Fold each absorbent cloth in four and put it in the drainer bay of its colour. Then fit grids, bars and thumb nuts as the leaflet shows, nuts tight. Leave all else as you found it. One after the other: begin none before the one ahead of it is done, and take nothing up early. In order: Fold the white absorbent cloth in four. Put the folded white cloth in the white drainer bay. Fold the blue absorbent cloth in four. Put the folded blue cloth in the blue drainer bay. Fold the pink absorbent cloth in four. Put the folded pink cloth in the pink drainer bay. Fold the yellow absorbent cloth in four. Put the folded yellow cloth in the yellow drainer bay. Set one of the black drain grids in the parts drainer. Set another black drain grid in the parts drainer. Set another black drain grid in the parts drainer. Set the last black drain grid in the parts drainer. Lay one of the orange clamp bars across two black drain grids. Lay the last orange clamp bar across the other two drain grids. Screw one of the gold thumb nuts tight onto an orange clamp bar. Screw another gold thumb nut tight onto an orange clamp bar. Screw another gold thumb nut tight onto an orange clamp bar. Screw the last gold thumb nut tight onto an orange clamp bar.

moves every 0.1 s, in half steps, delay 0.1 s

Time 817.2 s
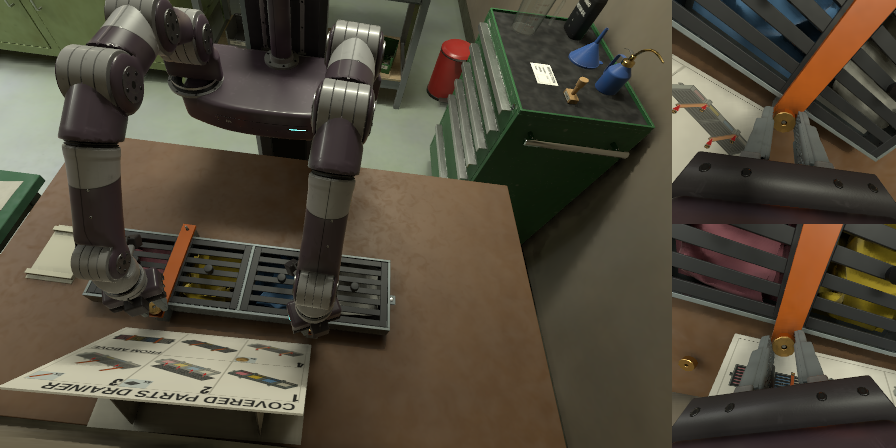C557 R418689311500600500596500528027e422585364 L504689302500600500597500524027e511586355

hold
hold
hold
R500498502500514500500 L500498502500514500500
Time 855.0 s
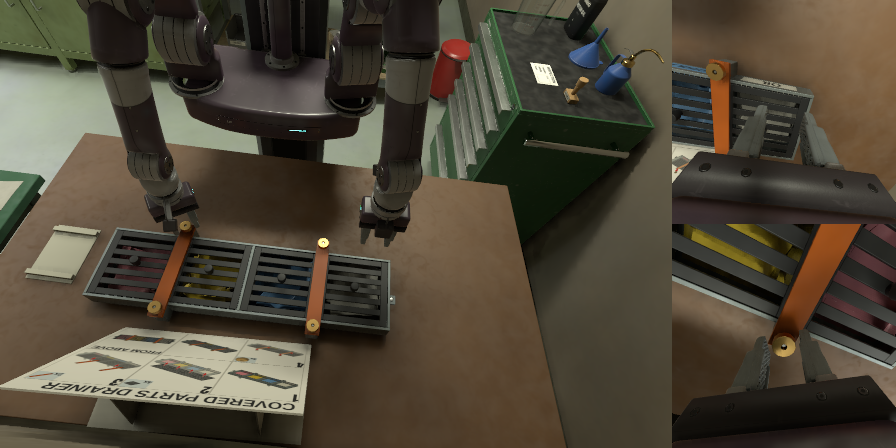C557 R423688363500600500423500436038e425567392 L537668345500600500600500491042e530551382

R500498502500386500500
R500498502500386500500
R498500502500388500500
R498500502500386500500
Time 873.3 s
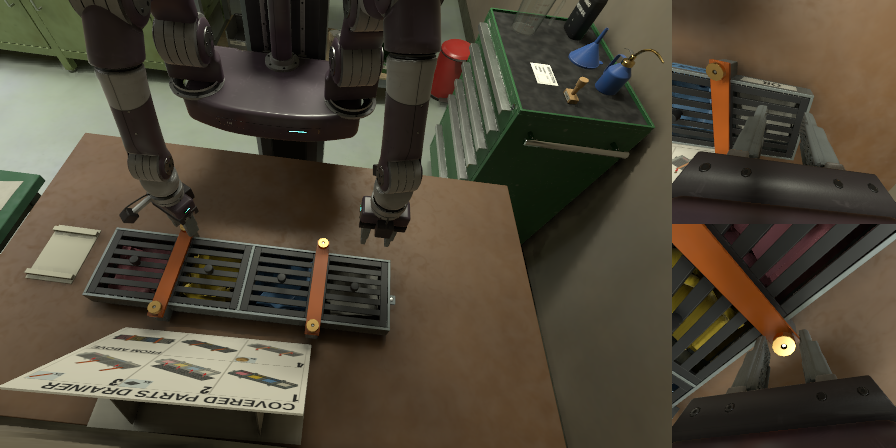C557 R423689363500600500408500540038e424566389 L537668345500600500600500491042e530550381

R500500502500472500500
hold
hold
R498498502500502500481
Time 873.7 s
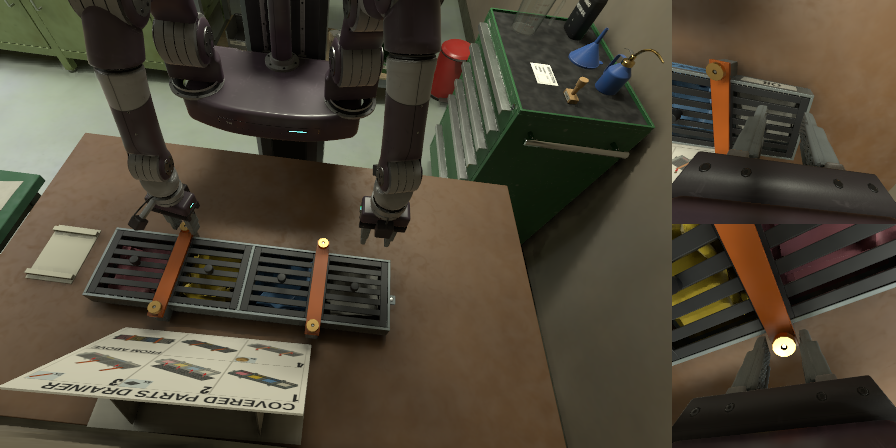C557 R423689363500600500404500528038e424566388 L537668345500600500600500491042e530550381

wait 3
R500498502500500500490
R500498502500500500490
hold
hold
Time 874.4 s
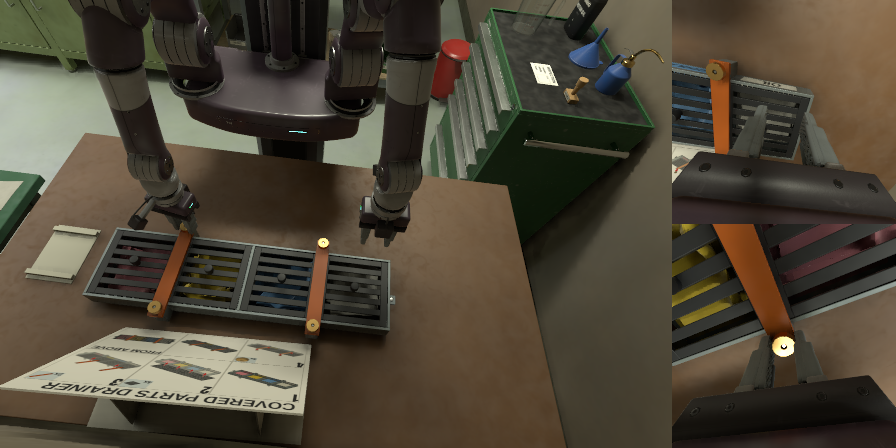C557 R423689363500600500404500528027e424566388 L537668345500600500600500491042e530550381

R500498502500508500500
R500498502500544500500
R500498502500582500500
R500498502500602500500
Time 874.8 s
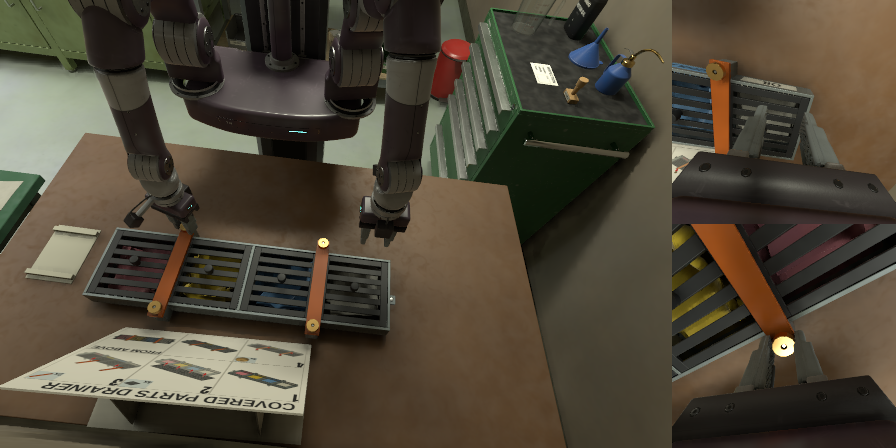C557 R423689363500600500417500556027e424566388 L537668345500600500600500491042e530550381

R498498502500604500500
R498498502500608500500
R498498502500606498500
R498498502498608498500
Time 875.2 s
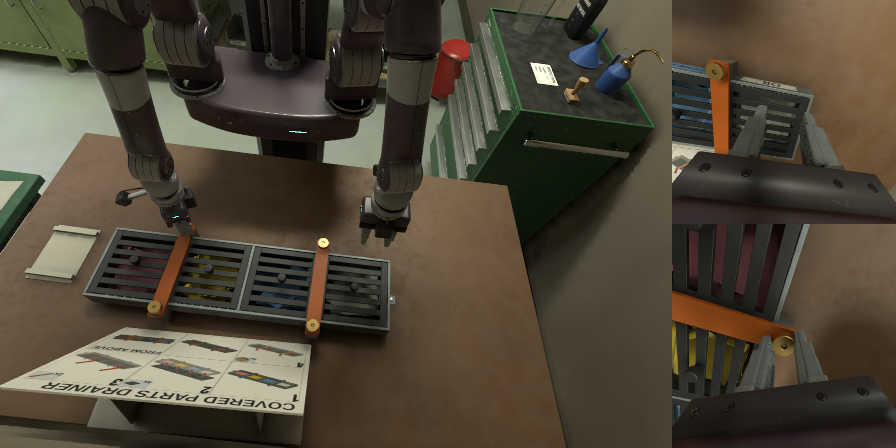C557 R423689363500600500479500598027e424566388 L537668345500600500600500491042e530550381

R498498502500606500500
R498498502500608500500
R498498502500608500500
R498498502500606500500
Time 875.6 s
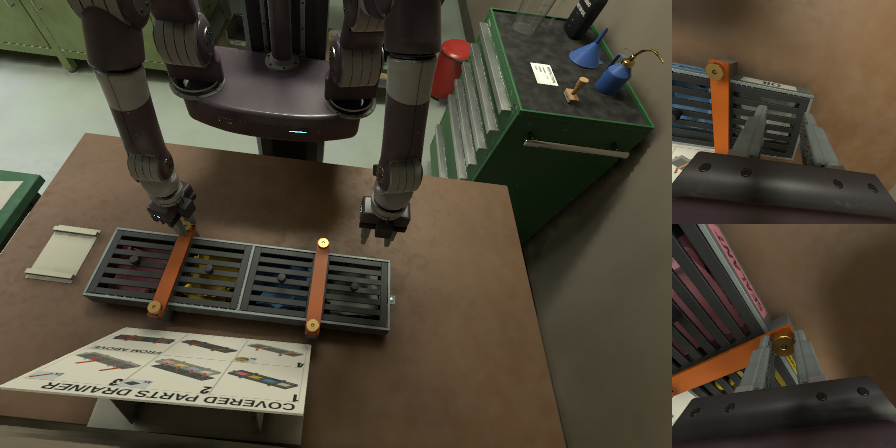C557 R423689363500600500554500584027e424566388 L537668345500600500600500491042e530550381

R500498502500606500500
R500498502500606498500
R500498502500608498500
R498498504500608500500
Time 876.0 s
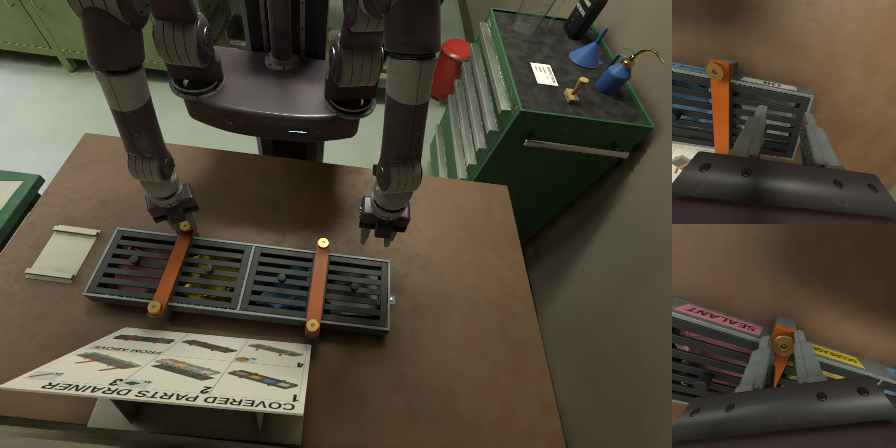C557 R423689363500600500597500523027e424566388 L537668345500600500600500491042e530550381

R498498504500606500500
R500500502500608498500
R500500502498600500500e501504506 Le500500498
R500500502500564500500
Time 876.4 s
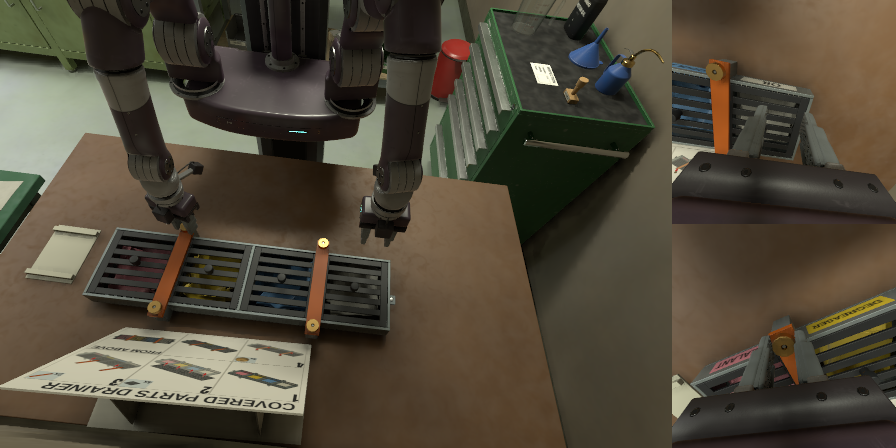C557 R423689363500600500587500450027e424566388 L537668345500600500600500491042e530550381

R500498502500526500500
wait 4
R498498500
hold
hold
R498498500498528500500
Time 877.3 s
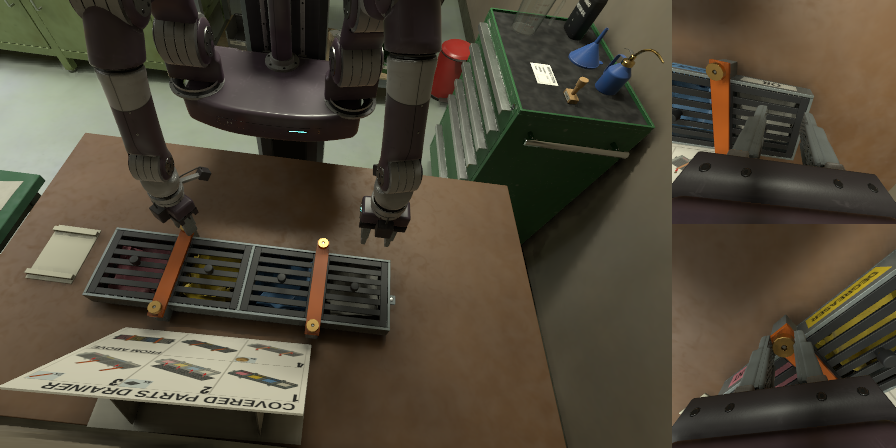C557 R423689363500600500581501441027e424566388 L537668345500600500600500491042e530550381

R498498500498556498500
R498498502500568498500
R500498502500566500500
R500498502500568500500
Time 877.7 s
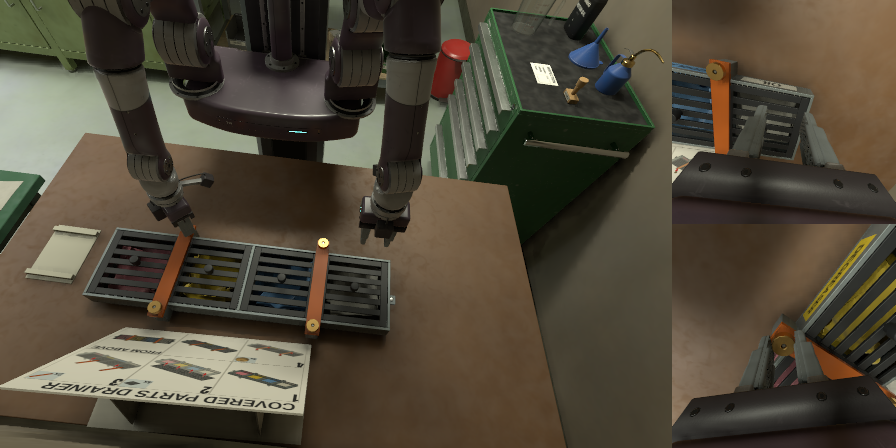C557 R423689363500600500553500415027e424566388 L537668345500600500600500491042e530550381

R500498502500568500500
R500500502500568498500
R500500502498568498500
R500500500498568500500
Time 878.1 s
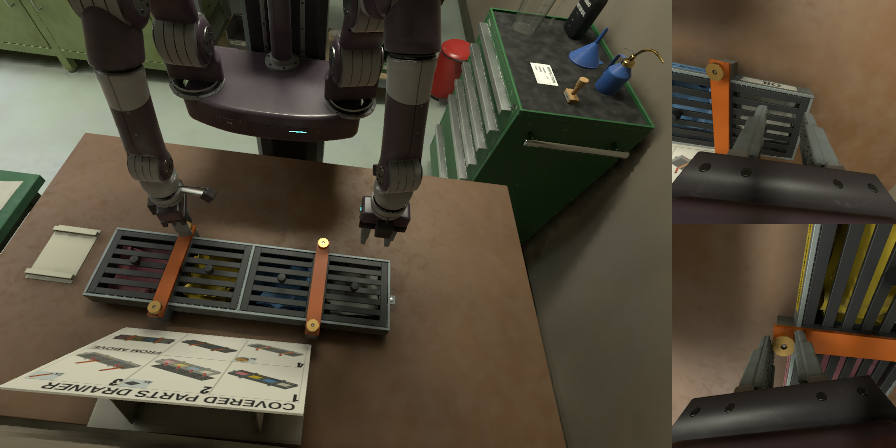C557 R423689363500600501508500400027e424566388 L537668345500600500600500491042e530550381

R500498500500564500500
R500498500500540500500
hold
R498498500498504500500
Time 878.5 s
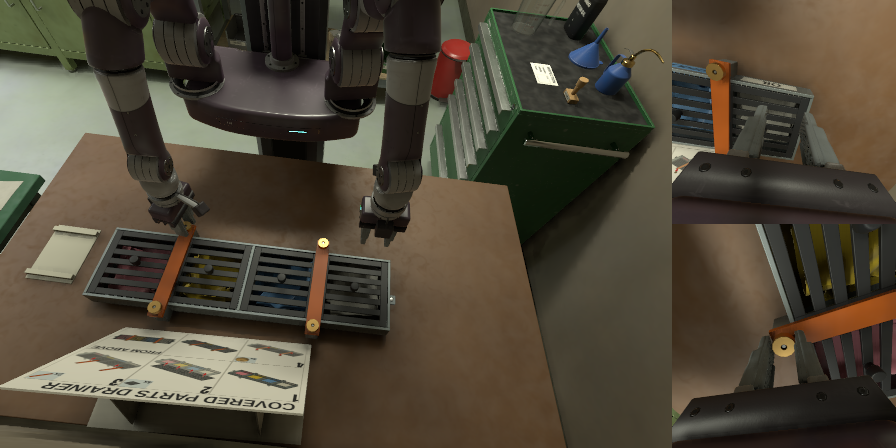C557 R423689363500600501472501404027e424566388 L537668345500600500600500491042e530550381

hold
R500498500500504500500
R500498500500522500500
R500498500498542500500
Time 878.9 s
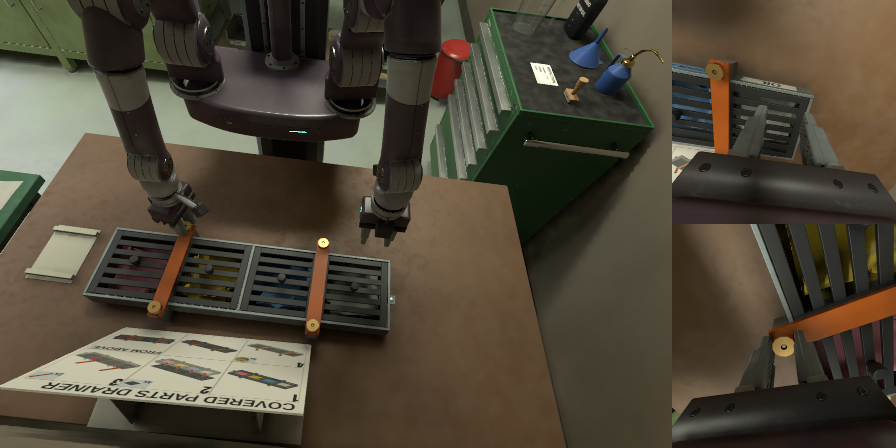C557 R423689363500600501469501405027e424566388 L537668345500600500600500491042e530550381

R498498500498554500500
R500498500500558500500
R500498500500558500500
R500498500498558500500
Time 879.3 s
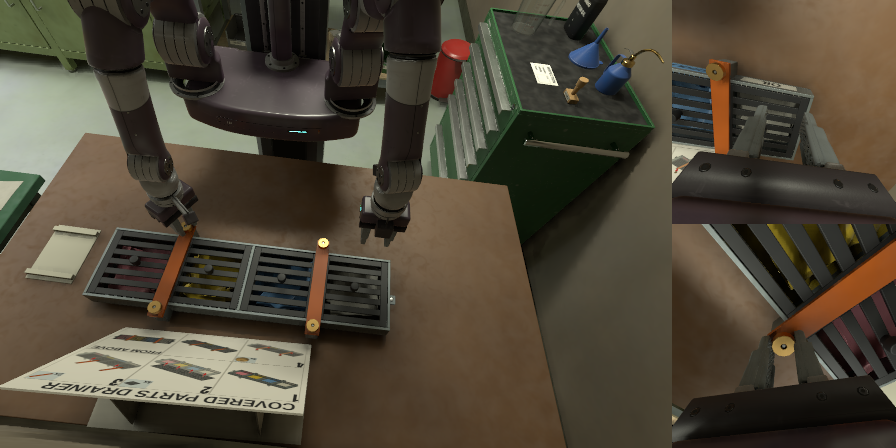C557 R423689363500600501436501423028e424566388 L537668345500600500600500491042e530550381

R498500500498558500500
R498500502498554500500
R498498502498532500500
R498498500500514500500
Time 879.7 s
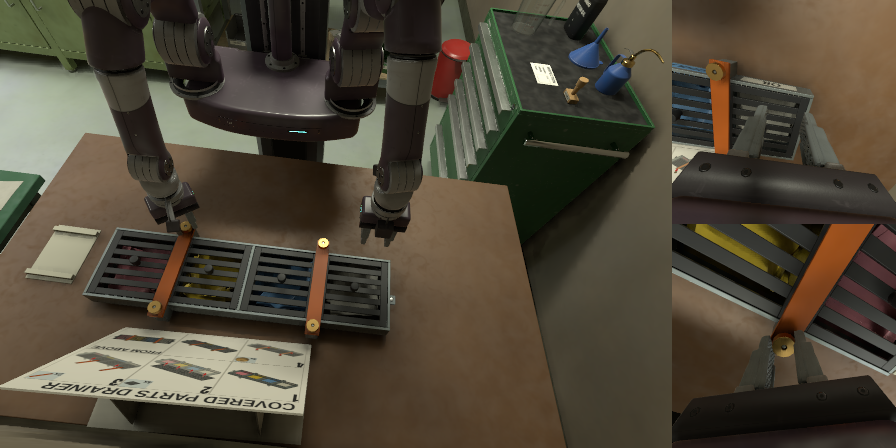C557 R423689363500600500412500453027e424566388 L537668345500600500600500491042e530550381

hold
hold
R498498500498516500500
R498498500498532500500
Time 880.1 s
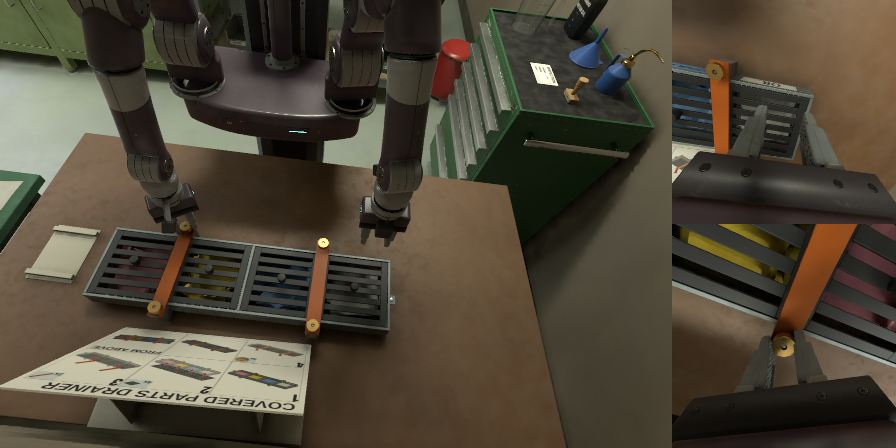C557 R423689363500600501410500456027e424566388 L537668345500600500600500491042e530550381

R498498500500538500500
R498498500500536500500
R498498502498524500500
hold
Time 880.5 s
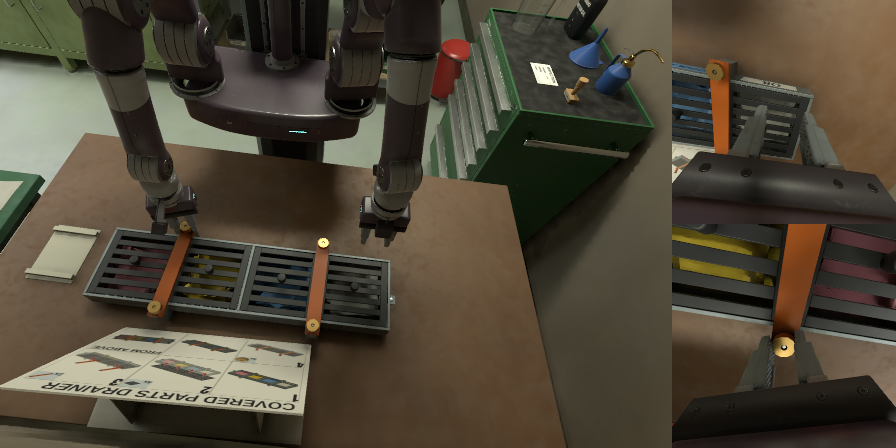C557 R423689362500600500402500480027e424566388 L537668345500600500600500491042e530550381

R498500502500502500500
hold
hold
R498500502500500500506
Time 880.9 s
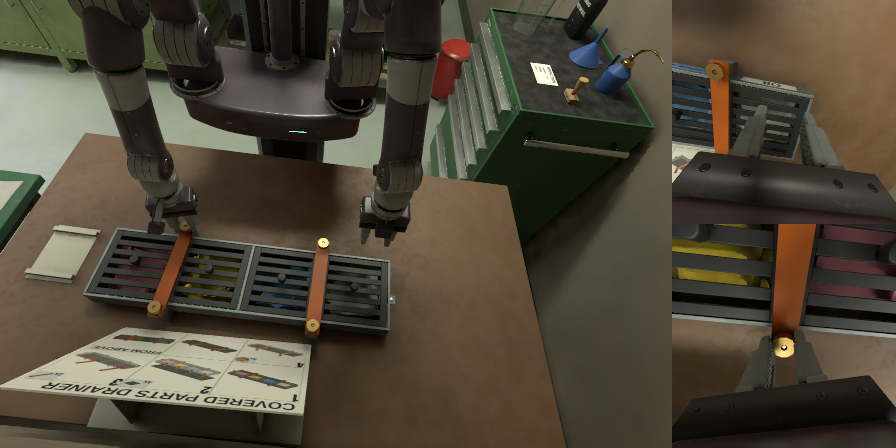C557 R423689363500600500402500482027e424566388 L537668345500600500600500491042e530550381

hold
R498500502500500500520
hold
R498494502500500500504
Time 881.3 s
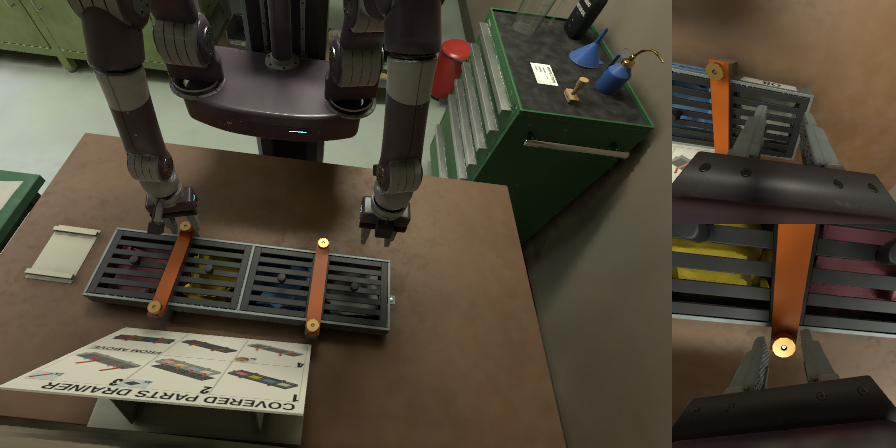C557 R423689362500600500402500482047e424566388 L537668345500600500600500491042e530550381

R500476504
R500456504500500500505
R500446502
R500448502
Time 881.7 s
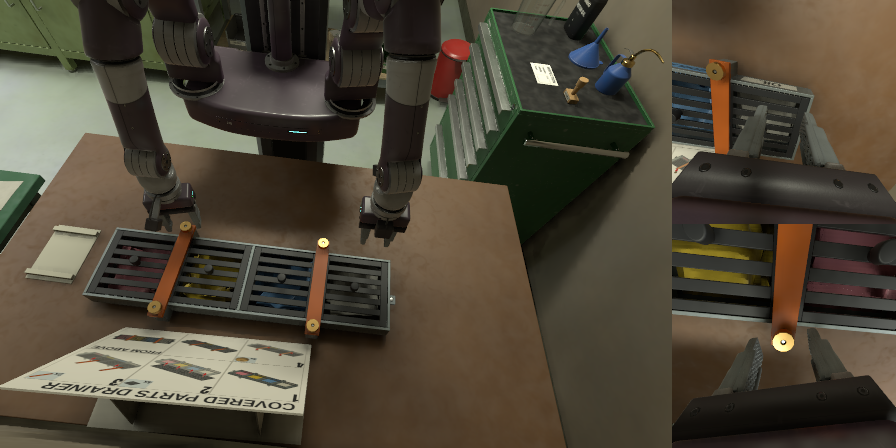C557 R423683363500600500402500482056e424561392 L537668345500600500600500491042e530550381

R500468502
hold
hold
hold
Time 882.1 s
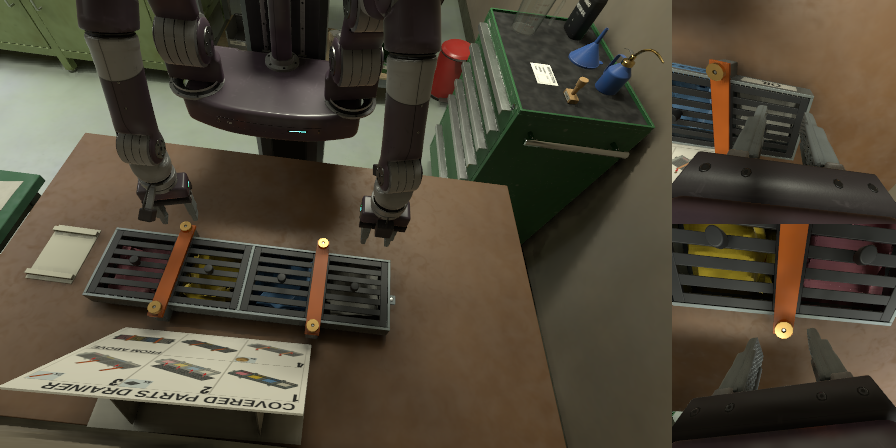C557 R423678363500600500402500482056e425558395 L537668345500600500600500491042e530550381

R479492510500468500504 L511496509500500500505
R458486518500436500508 L524494516500500500510
R446484521500422500500 L530494519
R448484521500422502503 L530494519500500500506
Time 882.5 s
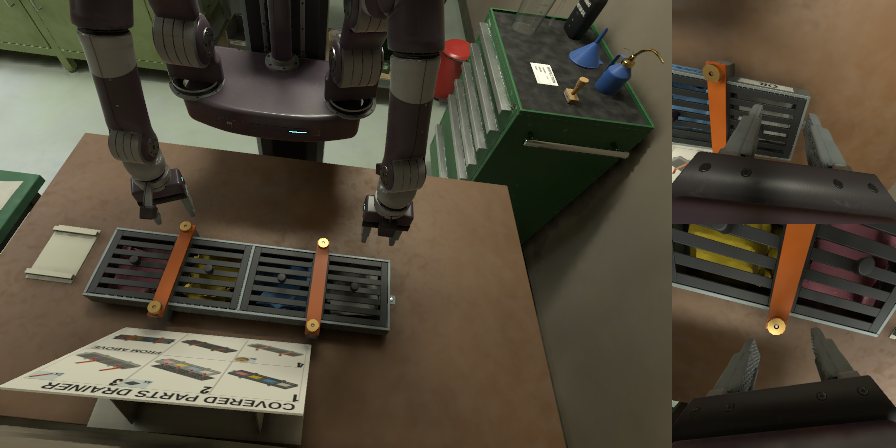C557 R418676364501600500411501455064e421556397 L540667347500600500600500491052e532549382

R448484521500420502500 L530494517
R448486521500422502504 L530494517500500498505
R448486521500422502500 L530494517
R448484521500422502504 L530494517500500500505
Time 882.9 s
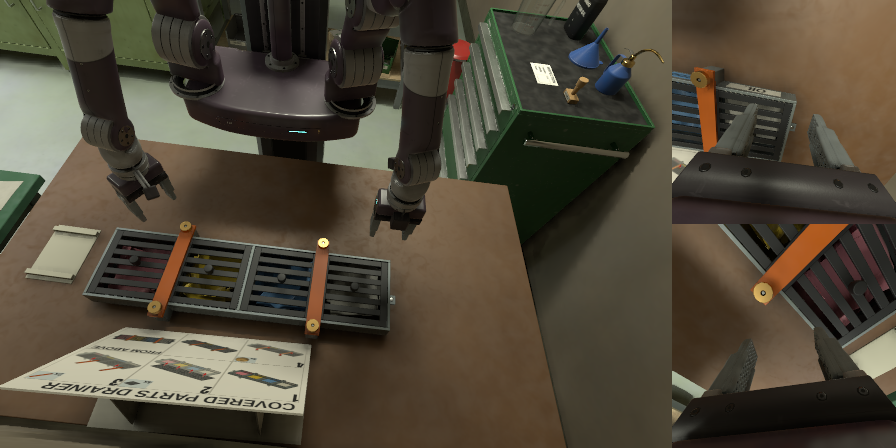C557 R407673368501600500450500414071e415554401 L547667350500600500600500490063e536548385

R448484521502422502500 L530494517500500500500
R446484521502420502504e480496522 L532494519500500500505e508498503
R446484521500420502500 L532494519e513496513
R448484521500422502503 L530494519500500498505e513498515
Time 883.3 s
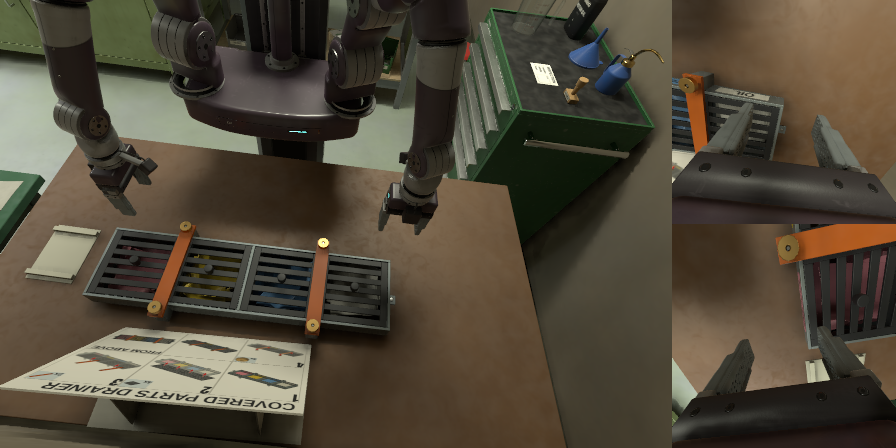C557 R396670372501600500504500400079e411553405 L553666354500600500600500490073e539548387

R448484523502420502500 L530492517e511496513
R448484521502422502504 L530492517500500500505e513496511
R448486521500422502500 L530494517e515498511
R448486521500420502504 L532494517500500500506e513498511
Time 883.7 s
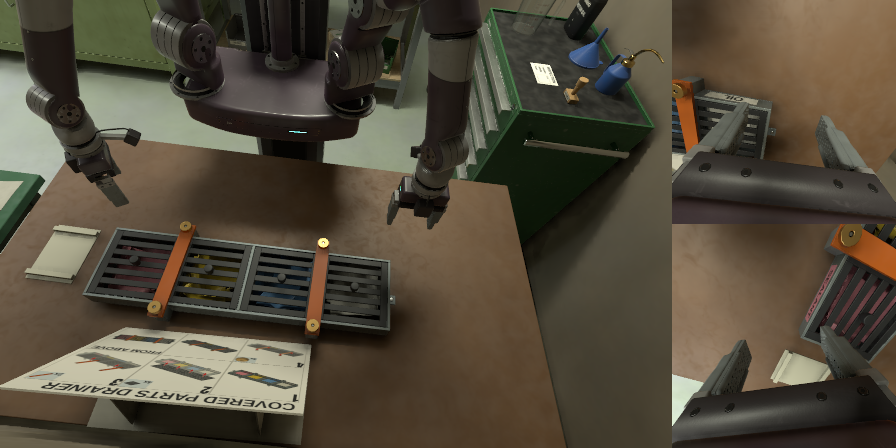C557 R385667376501600500558499418086e407552409 L559664357500600500600500490083e542547390

R448484521500420502500 L532494517e513496511
R448484523502422502504 L530494517500500498505e511498509
R446484523502422502500 L530494517e511498509
R450486521502426502500 L528494517e511498509
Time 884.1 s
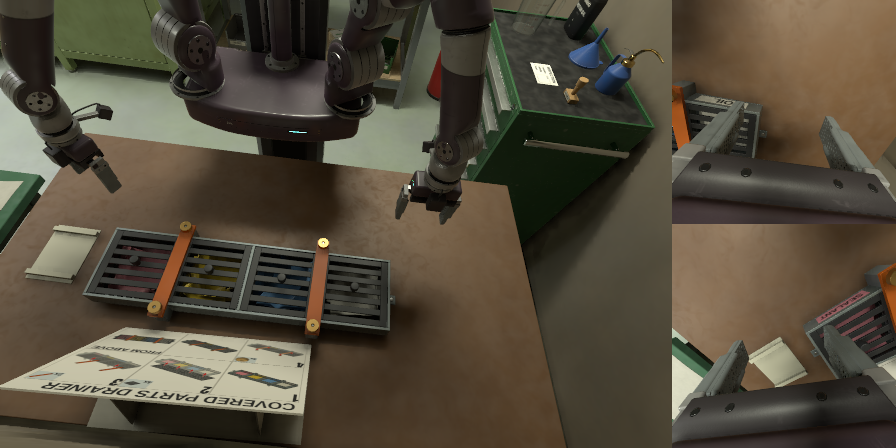C557 R375664380501600500593499463094e403551411 L566664360500600499600500490094e545547392

R469492513500452502500 L519496512e507498505
R486496505 Le502500502
R498498502
hold
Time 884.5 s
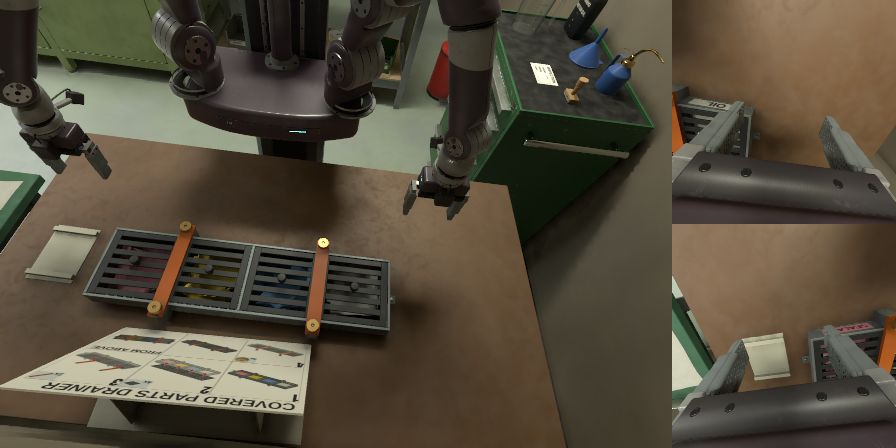C557 R369663382501600500600499491094e401551412 L569663362500600500600500490094e546546393

hold
hold
L498498502
R500500502 L496498502
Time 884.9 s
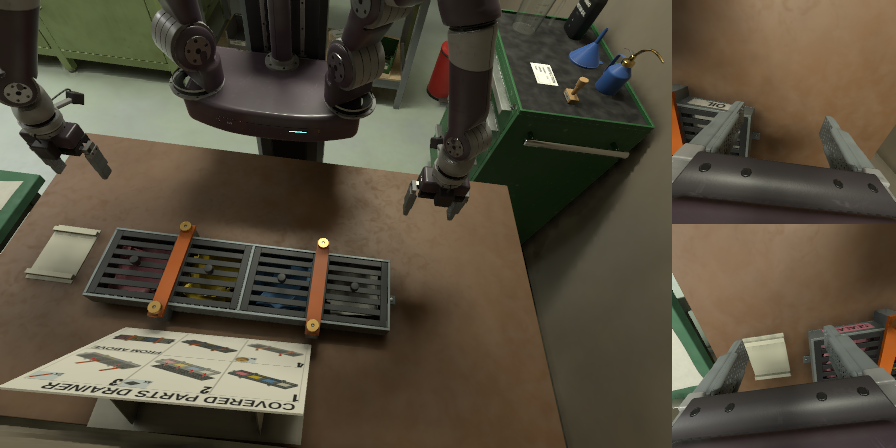C557 R369663382500600500600500490094e401551412 L569663362500600500600500490094e546546393

hold
hold
hold
hold
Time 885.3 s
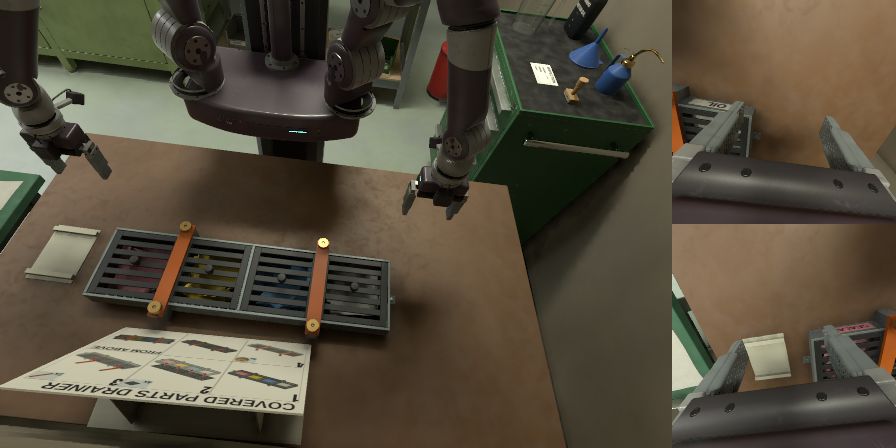C557 R369663382500600500600500490094e401551412 L568663362500600500600500490094e546546393

hold
hold
hold
hold
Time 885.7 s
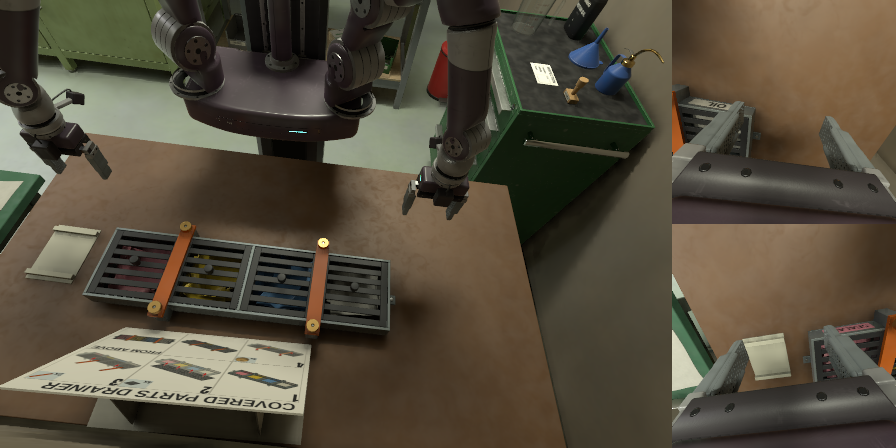C557 R369663382500600500600500490094e401551412 L568663362500600500600500490094e546546393

hold
hold
hold
hold
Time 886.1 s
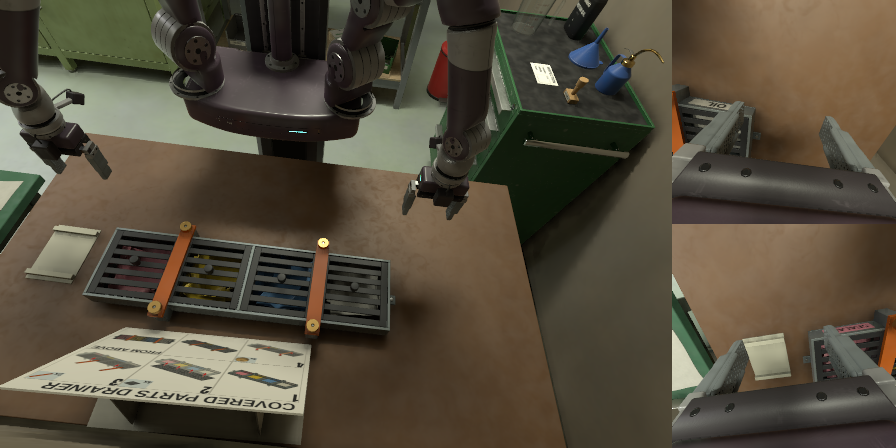C557 R369663382500600500600500490094e401551412 L568663362500600500600500490094e546546393

done
